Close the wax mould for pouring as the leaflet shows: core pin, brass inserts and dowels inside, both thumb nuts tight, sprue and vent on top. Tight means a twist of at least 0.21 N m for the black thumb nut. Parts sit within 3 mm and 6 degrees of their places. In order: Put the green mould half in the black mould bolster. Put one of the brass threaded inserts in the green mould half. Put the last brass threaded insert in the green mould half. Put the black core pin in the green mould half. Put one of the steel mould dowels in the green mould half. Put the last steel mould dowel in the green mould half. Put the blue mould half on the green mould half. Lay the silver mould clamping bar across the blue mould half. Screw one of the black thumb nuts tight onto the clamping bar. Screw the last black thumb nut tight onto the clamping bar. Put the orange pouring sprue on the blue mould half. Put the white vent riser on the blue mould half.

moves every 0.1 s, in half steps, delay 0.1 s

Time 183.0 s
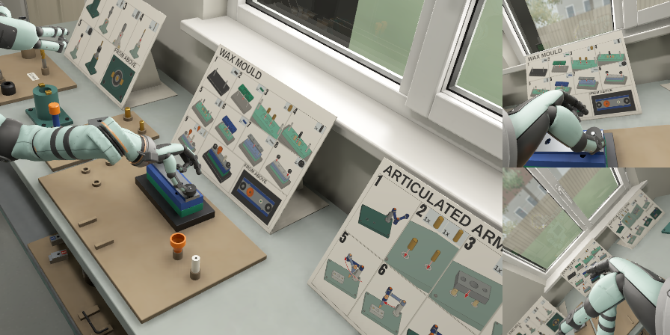C536 R425583444491518598592540501081t513490603i518589604m503590605e443566339 L484679478554583487452517414030t513490604i512432605m505463562e384671491

L500494500513528519500
L500494498513528521500
L500494498513528521500
L500496498513528519500
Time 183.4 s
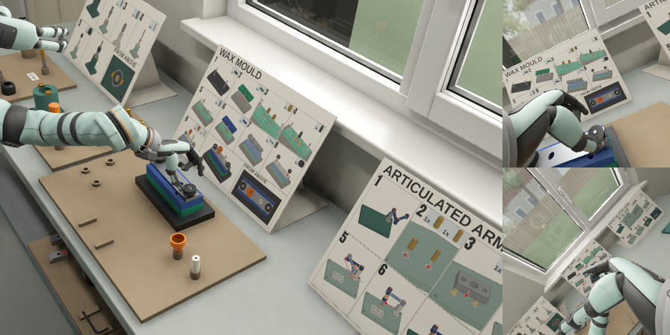C536 R425583444491518598592540501081t513490603i518589604m503590605e442566339 L484679478537592486433516428030t513490604i512432605m505463562e386665497

L500496498513528517500
L502494498513528519500
L500494498513528519500
L500494496513528517500e519468511
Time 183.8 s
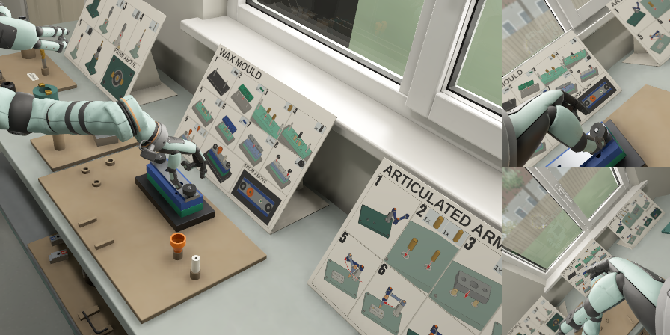C536 R425583444491518598592540501081t513490603i518589604m503590605e442566339 L484679478519598490415511448030t513490604i512432605m505463562e390658501

L500496496513526517500
L500498496511526519500
L500498498511524517500
L500500498509518513500
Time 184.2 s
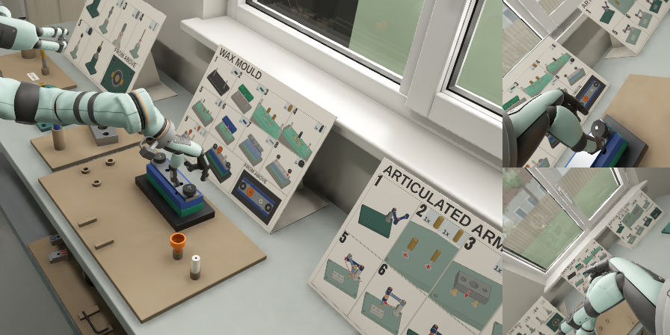C536 R425583444491518598592540501081t513490603i518589604m503590605e442566339 L484679478506600496407504464030t513490604i512432605m505463562e393653502

L498508498505512508500
L498514498504506504500
L498518498
L498518498
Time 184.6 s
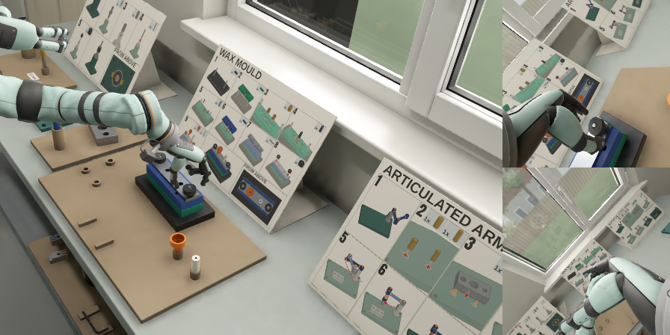C536 R425583444491518598592540501081t513490603i518589604m503590605e442566339 L484682478500600500404500472030t513490604i512432605m505463562e395652501

L498510498
L498504498
hold
L498498500
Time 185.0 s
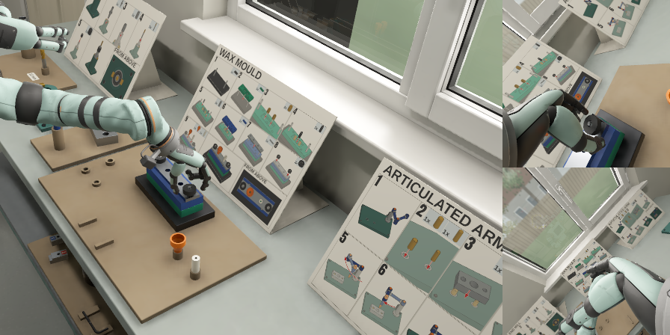C536 R425583444491518598592540501081t513490603i518589604m503590605e442566339 L484684478500600500404500472030t513490604i512432605m505463562e394653501

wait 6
L498496498498500498500
L496496498494488494500
L496498500491476487500
L496498500489472483500
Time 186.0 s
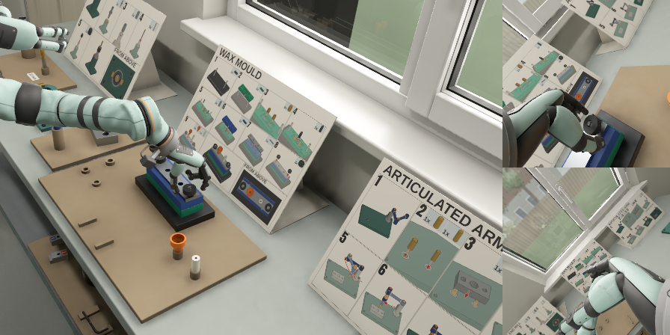C536 R425583444491518598592540501081t513490603i518589604m503590605e442566339 L484684478502600498405501468030t513490604i512432605m505463562e394654501

L494496500487472483500
L494496502487472485500
L496498500489472485500
L496498500489472483500
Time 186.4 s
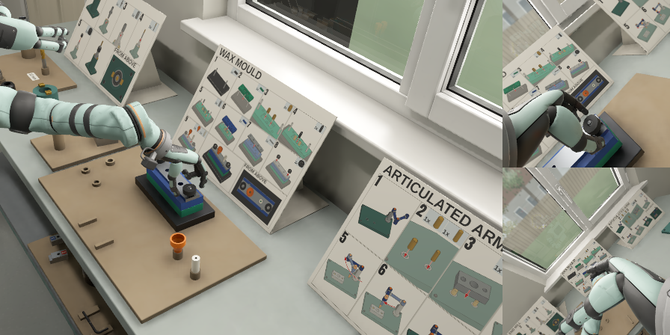C536 R425583444491518598592540501081t513490603i518589604m503590605e442566339 L484684478515598490415508448030t513490604i512432605m505463562e390659500

L496498500489472483500
L494498500489470485500
L494498498489470485500e493518483
L496500498489472483500
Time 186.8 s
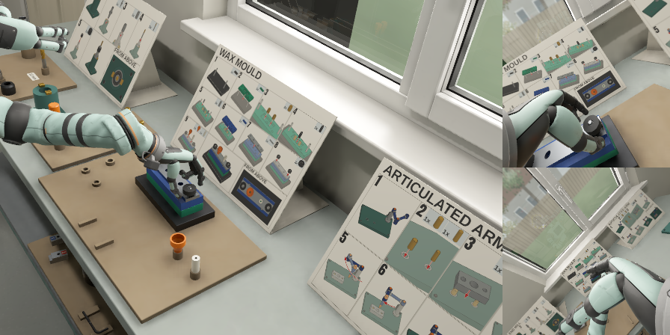C536 R425583444491518598592540501081t513490603i518589604m503590605e442566339 L484684478530595487430512430030t513490604i512432605m505463562e387665496

L496498498487472483500
L494498500487472485500
L496498500489472485500
L496500498489470485500
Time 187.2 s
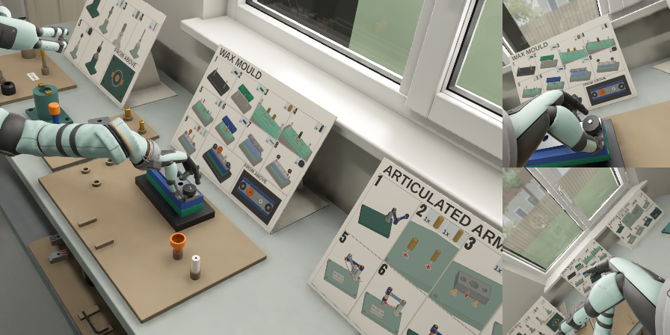C536 R425583444491518598592540501081t513490603i518589604m503590605e442566339 L483684478545588486450512414030t513490604i512432605m505463562e385670491

L496498498489470483500
L494498498489472483500
L494500496489472485500
L496498498489472485500e502512470
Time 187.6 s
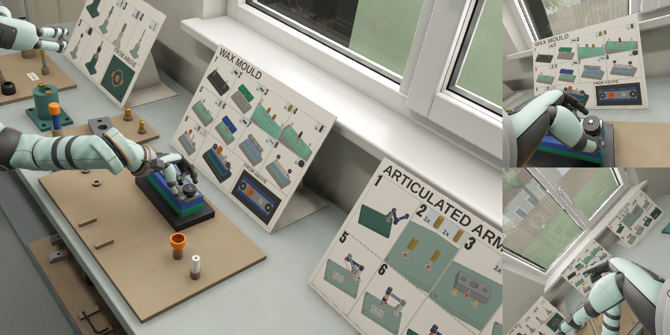C536 R425583444491518598592540501081t513490603i518589604m503590605e442566339 L483685478558581489472508404030t513490604i512432605m505463562e384675483

L496498498489470483500
L496500498489470483500
L496500498489474485500
L498498498495484492500
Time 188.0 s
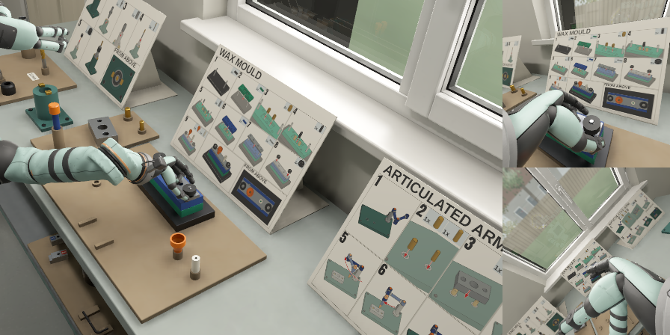C536 R425583444491518598592540501081t513490603i518589604m503590605e442566339 L483685478568573496492502400030t513490604i512432605m505463562e384677478

hold
hold
hold
hold
hold
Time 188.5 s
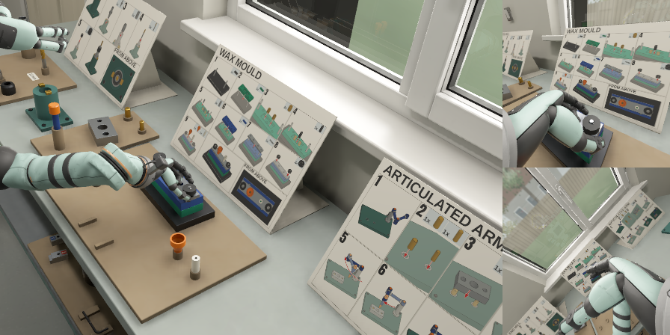C536 R425583444491518598592540501081t513490603i518589604m503590605e442566339 L483685478571571499499500400030t513490604i512432605m505463562e384678475

hold
L498496500t500496500i500505500
L498494500
Li500505500
L498498500t500496500i500504500
Lt500496500i500504500
Lt500496500i500504500
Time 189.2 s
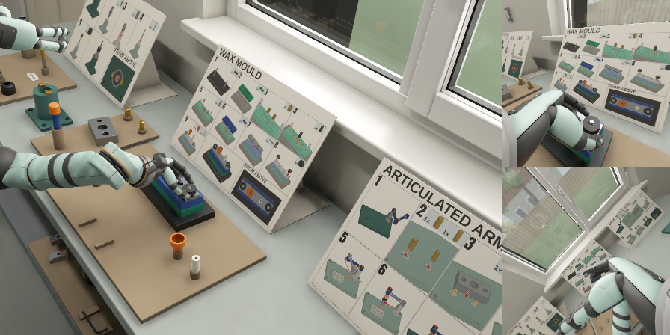C536 R425583444491518598592540501081t513490603i518589604m503590605e442566339 L483685478571571499499500400022t513486604i512437605m505463562e384678475

Lt500496500i500504500
Lt500496500i500504500
Lt500496500i500504500
L498496500500502500500t500501500i500504500
L498498502500514500500t501494499i501506499e492496531
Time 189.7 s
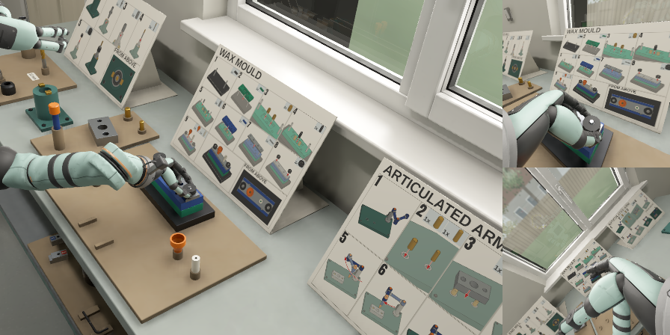C536 R425583444491518598592540501081t513490603i518589604m503590605e442566339 L483685478571571499498500400017t513482605i513442605m505463562e384678475

L498498502500528500500t502480495i503518494m500500498
L498496504498536500500t503468488i505529487m500500497
L498496504498536500500t503466485i505531484
L500496504500536498500t503465485i505532485m500500497
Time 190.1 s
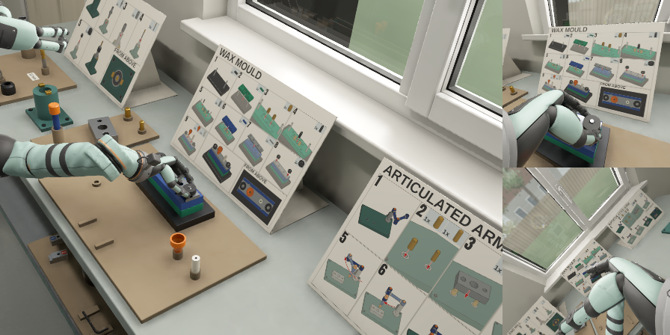C536 R425583444491518598592540501081t513490603i518589604m503590605e442566339 L483685478568571482475500403013t514480604i513445604m505463560e380676486

L500496502500536498500i506531485e484474561
L500494502500538500500m500500497
L500494502498536500500t500465484
L498494500498522500500
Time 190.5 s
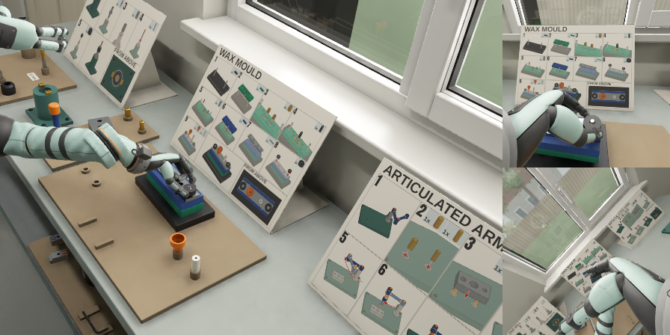C536 R425583444491518598592540501081t513490603i518589604m503590605e443566339 L483685478562571467453500412013t516480605i513445604m505463557e377672496

Lm500500498
L498494498
hold
Lt498465484m500500498
hold
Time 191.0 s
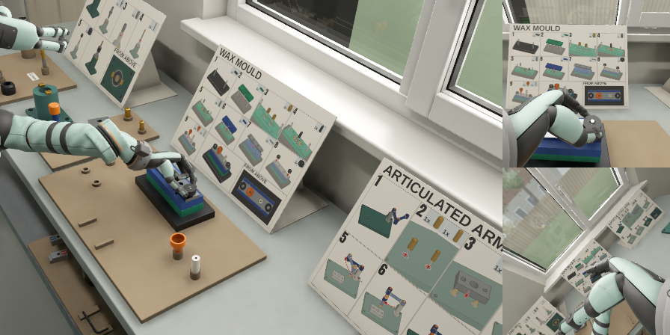C536 R425583444491518598592540501081t513490603i518589604m503590605e442566339 L483685479561571463448500414013t516480605i513445604m505463553e376670499

hold
Lm500499499
hold
L496494498
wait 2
L498494498500518500500
L498494500500532500500t497465484i506531485
L498494500500524500500
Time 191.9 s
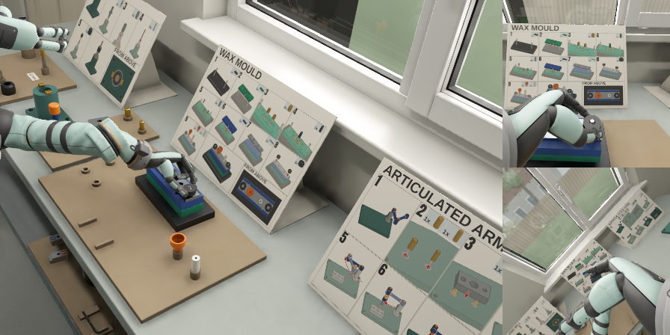C536 R425583444491518598592540501081t513490603i518589604m503590605e442566339 L483685478559571461444500417013t516480605i513445604m505462553e375669501

hold
hold
hold
hold
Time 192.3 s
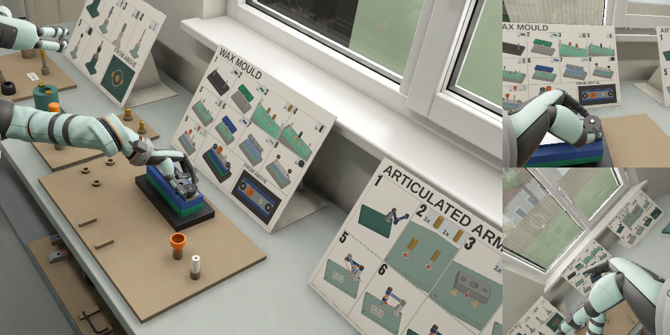C536 R425583444491518598592540501081t513490603i518589604m503590605e442566339 L483685478555571456437500423013t515479605i513445604m505462553e375667504

hold
L498494498498514500500
L498494500498526500500
L498494500500530500500e501460536
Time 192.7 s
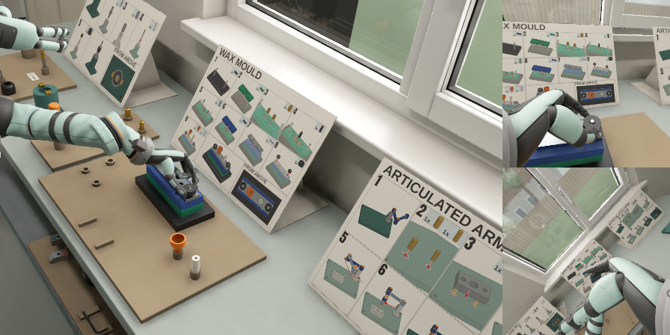C536 R425583444491518598592540501081t513490603i518589604m503590605e442566339 L483685478552571452432500426013t515479605i513445604m505462553e375666505

L500494500500528500500t496465484i506532484
L498494498500518500500
hold
L496494498
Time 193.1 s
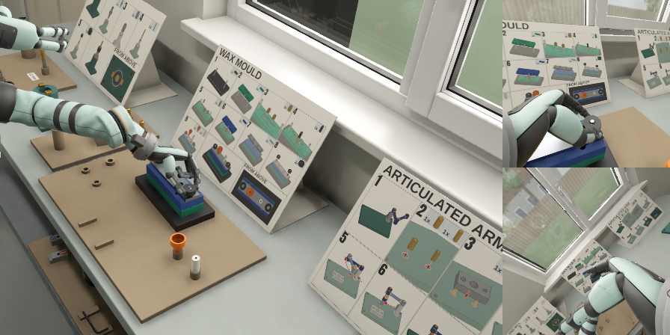C536 R425583444491518598592540501081t513490603i518589604m503590605e442566339 L484685479545571445423500437013t515480605i513445604m505462553e375660511

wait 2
L496492498t496481494i503517494
Lt500501500i500501500
Li500499500
Lt500501500i500499500
Lt500501500i500499500
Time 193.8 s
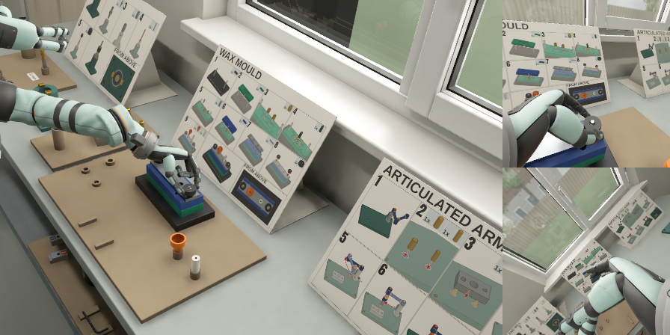C536 R425583444491518598592540501081t513490603i518589604m503590605e442566339 L483684479544571445422500437017t515482605i512442605m505462553e375659511

L498496498500502500500t500502500i500499500
L498492498500502500500t499508499i500492500m500501504
L498486496502502500500t498512499i501484500m500500505
L499474492508506503500t498513499i501482500m500500505
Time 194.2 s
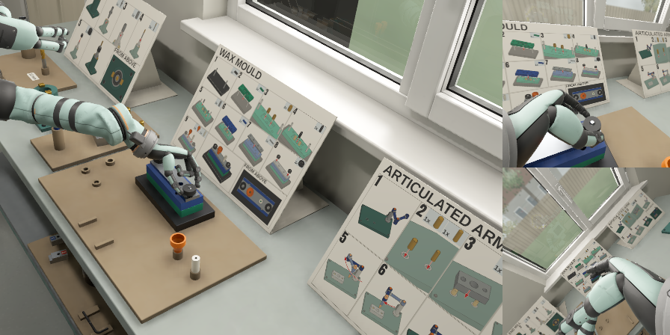C536 R425583444491518598592540501081t513490603i518589604m503590605e442566339 L483683478544571445421500438027t515488604i512434605m505463556e375658512

L499464488514512505500t498509500i500490500m500500505
L500464476520516507500i500497500m500500504
L498468466524518508500i500501500m500501504
L497478458526520508500
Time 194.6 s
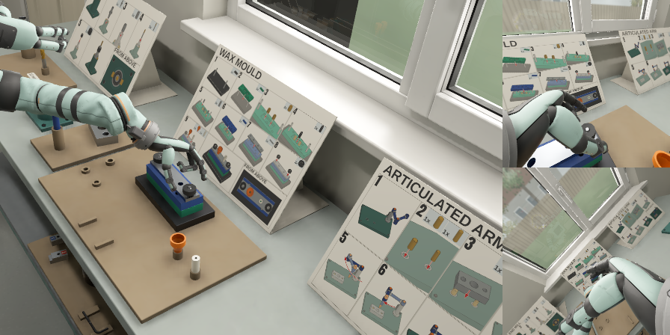C536 R425583444491518598592540501081t513490603i518589604m503590605e442566339 L483677475536579449416504446040t513497604i512424605m505463560e379653513

L497490452525522510500
L498498450525522510500
L498502450525520510500
L497504452525520510500
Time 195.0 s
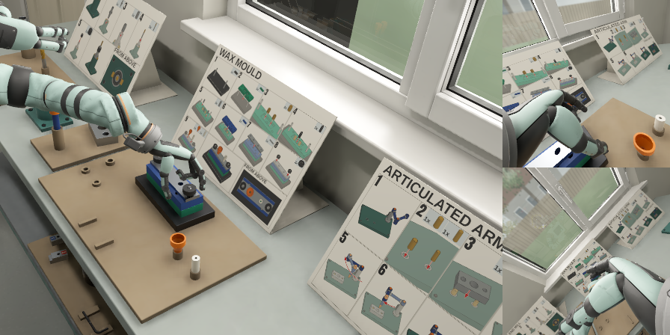C536 R425583444491518598592540501081t513490603i518589604m503590605e442566339 L483677465523589461408507461040t513497604i513425605m505464562e386649511

L497508452525520510500
L497512452525520510500
L497514454526522508500
L497518456526522508500
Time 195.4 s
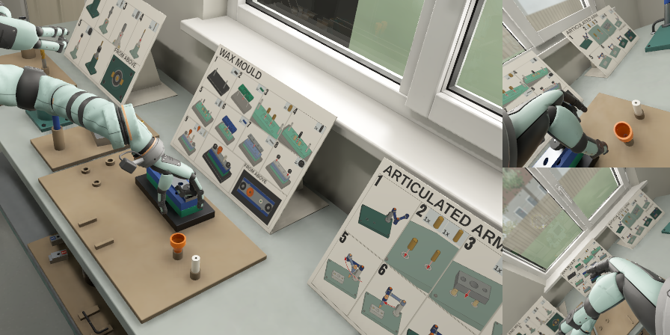C536 R425583444491518598592540501081t513490603i518589604m503590605e442566339 L482681454510597479402506479040t513497604i513425605m505464562e396646505

L497520458525520510500
L497522462523518510500
L498522470522516508500
L497514482516512505500
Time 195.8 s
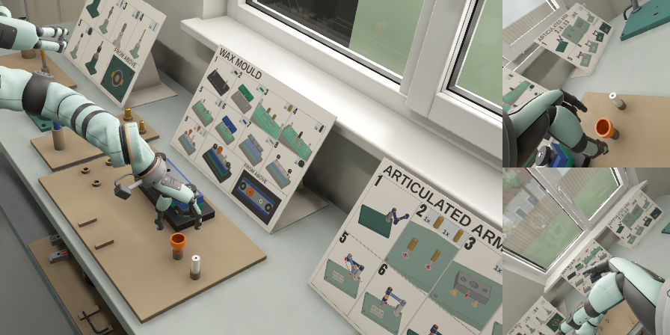C536 R425583444491518598592540501081t513490603i518589604m503590605e442566339 L482686447501600496400501494040t513497604i513425605m505464562e402645498

L497506492508506503500
L498502498
hold
hold
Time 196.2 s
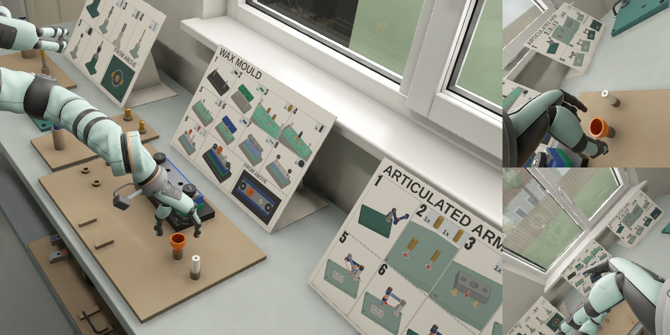C536 R425583444491518598592540501081t513490603i518589604m503590605e442566339 L482688446500600500400500497040t513497604i513425605m505464562e403645496

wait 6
L498498500
hold
L498498500
hold
hold
L496506500500502500500t500498500i500504500
L496514498t500495500i500506500e500502500
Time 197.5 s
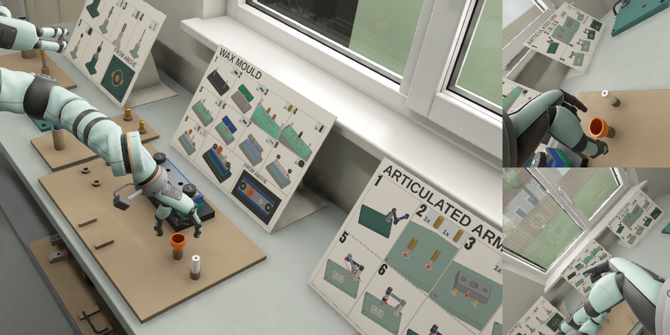C536 R425583444491518598592540501081t513490603i518589604m503590605e442566339 L482688446500600500400500497040t513497604i513425605m505464562e403646496

L498516498e500502498
L498512500t500496500i500506500
L498506500t500496500i500505500
Li500505500
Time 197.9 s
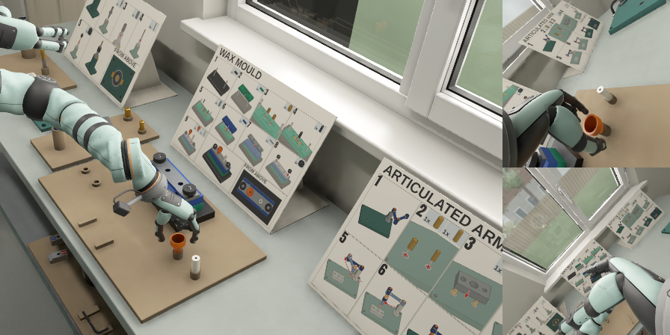C536 R425583444491518598592540501081t513490603i518589604m503590605e442566339 L481692446500600500400500497031t513492604i513433605m505464562e403647496

Lt500496500i500505500
Lt500496500i500505500
Lt500496500i500505500
Lt500496500i500505500
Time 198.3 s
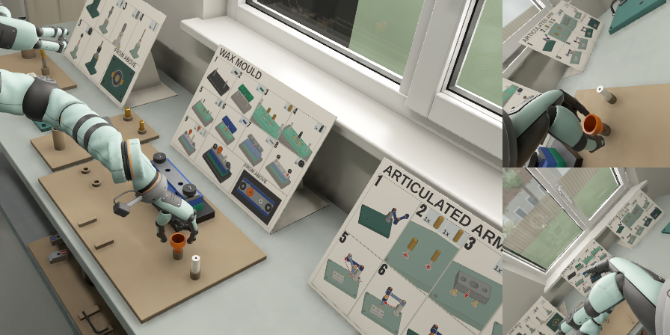C536 R425583444491518598592540501081t513490603i518589604m503590605e442566339 L481692446500600500400500497025t513488604i513438605m505464562e403647496

Lt500496500i500505500
Lt500496500i500505500
Lt500496500i500505500
Lt500499500i500501500
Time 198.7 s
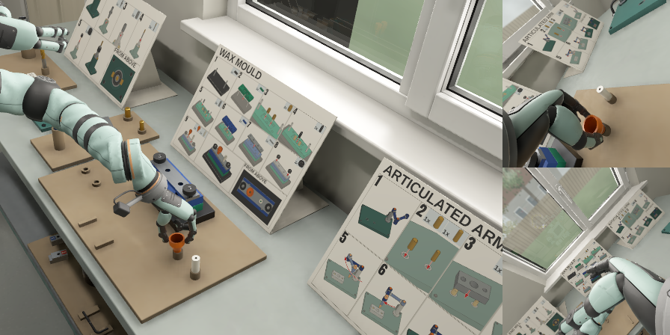C536 R425583444491518598592540501081t513490603i518589604m503590605e442566339 L481692446500600500400500497019t513484605i513442605m505464562e403647496

L498494500t500496499i500504499
L498488500t500492499i501508498m500500497
L498478498
L498470500t500491499i501509498
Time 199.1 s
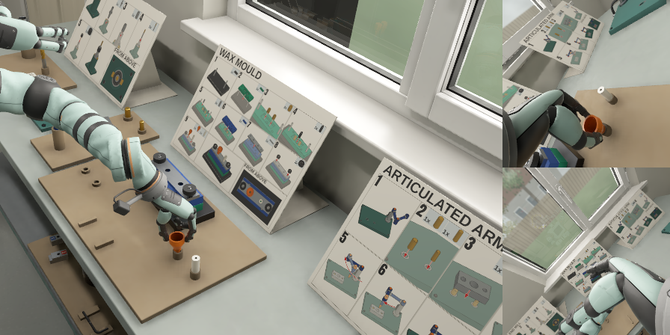C536 R425583444491518598592540501081t513490603i518589604m503590605e442566339 L481690446500600500400500497017t513483604i513444605m505464560e403646496

L496462502m500500497
L496456506
L492446526500496500500m500500497
L489442545500494500500
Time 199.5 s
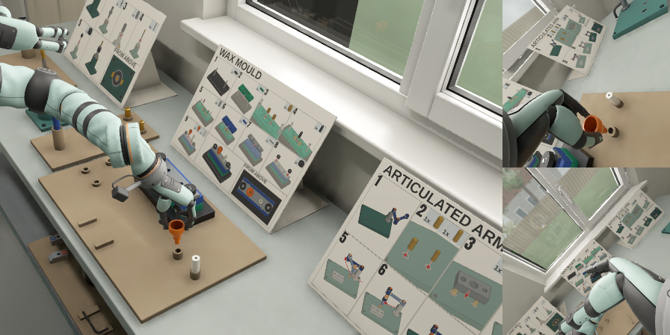C536 R425583444491518598592540501081t513490603i518589604m503590605e442566339 L481682447500600500400500497017t513483605i513444605m505464558e403643498

L483448569500494500500t501491498m500500497
L478458589500494500500
L477468599500494500500
L477478601500492500500m500499498
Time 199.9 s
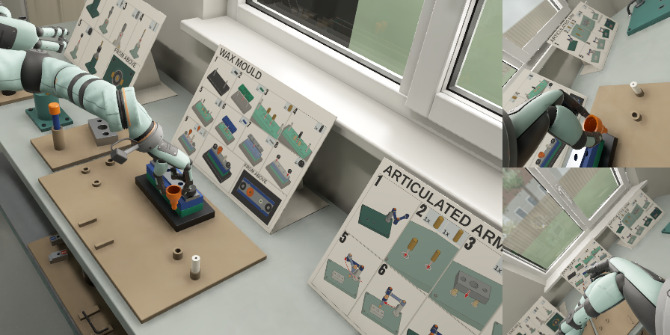C536 R425583444491518598592540501081t513490603i518589604m503590605e442566339 L477672464501600500400501492016t513483604i513444605m505464555e397637508

L477486601502492502500
L477494601502494502500
L477502595500494500500
L480510583500494500500
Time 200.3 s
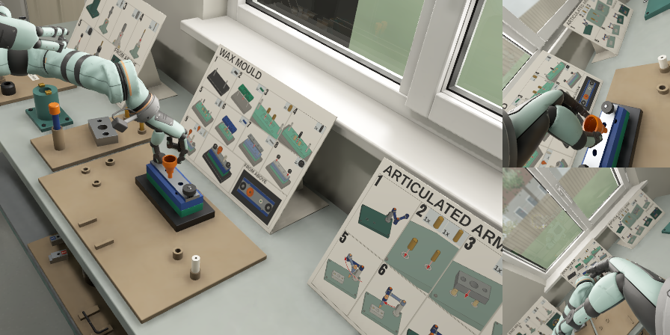C536 R425583444491518598592540501081t513490603i518589604m503590605e442566339 L472671486500600500401500487017t513483604i513444605m505463553e386633519

L486510555
L492508527502496500500
L497502510
L498498500
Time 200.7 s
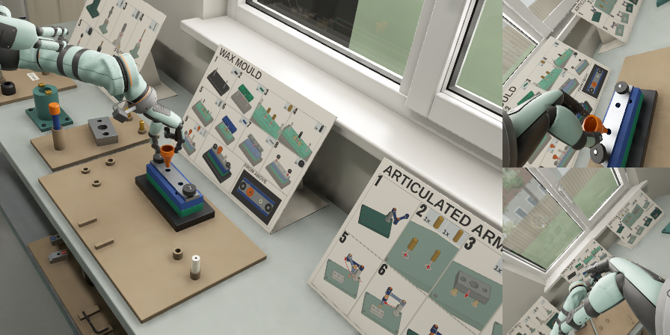C536 R425583444491518598592540501081t513490603i518589604m503590605e442566339 L470673498500600500401500484017t513483604i513444605m505463553e378633523

hold
hold
hold
hold
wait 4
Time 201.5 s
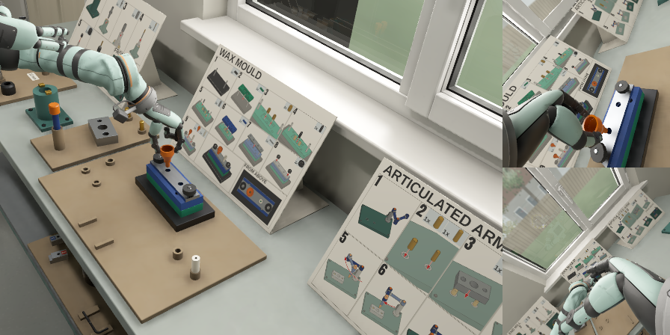C536 R425583444491518598592540501081t513490603i518589604m503590605e442566339 L470673497500600500401500484017t513483604i513444605m505463553e378633523

L500496496
hold
hold
Lt499492499
hold
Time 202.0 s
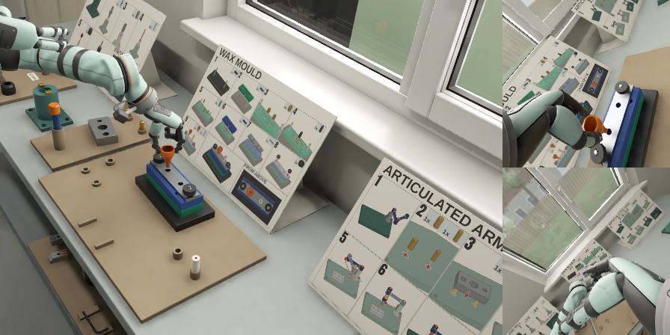C536 R425583444491518598592540501081t513490603i518589604m503590605e442566339 L470673497500600500401500484017t513483604i513444605m505463553e379633523

L498500498
L500504496498500502500
L500506496
L500506496
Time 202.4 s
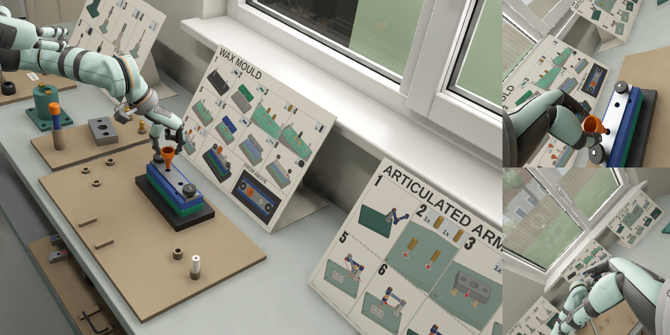C536 R425583444491518598592540501081t513490603i518589604m503590605e442566339 L470675497499600499401499484017t512483605i513444605m505463553e379633522

L498504498
L498504498
L498504498
L498504498t501491499
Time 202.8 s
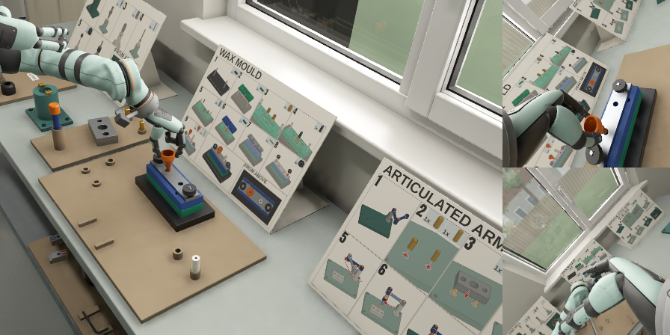C536 R425583444491518598592540501081t513490603i518589604m503590605e442566339 L470676497499600499401499484017t512483605i513444605m505463553e379634522

hold
L498498498
hold
hold
L498498498
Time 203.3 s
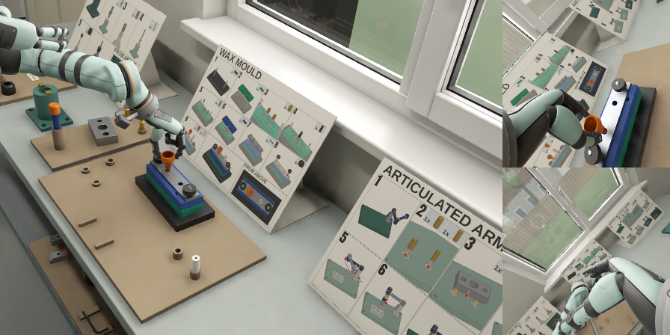C536 R425583444491518598592540501081t513490603i518589604m503590605e442566339 L470677497499600499401499484017t512483605i513444605m505463553e379635522

L498500500
L498504500
L498508498
L498508498
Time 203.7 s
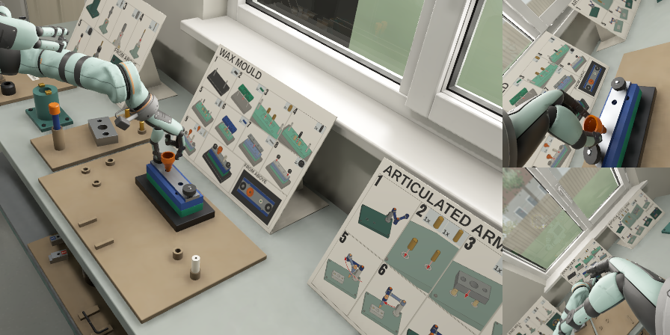C536 R425583444491518598592540501081t513490603i518589604m503590605e442566339 L470678497499600499401499484017t512483605i513444605m505463553e379635522

L498508498
L498508498
hold
hold
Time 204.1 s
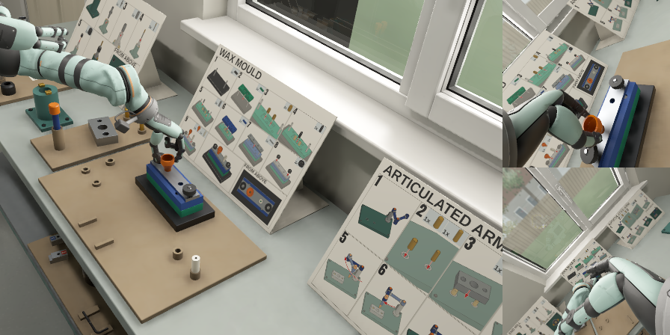C536 R425583444491518598592540501081t513490603i518589604m503590605e443566339 L470680497499600499401499484017t512483605i512444605m505463553e379636522

hold
hold
hold
Lt501496499i501504499
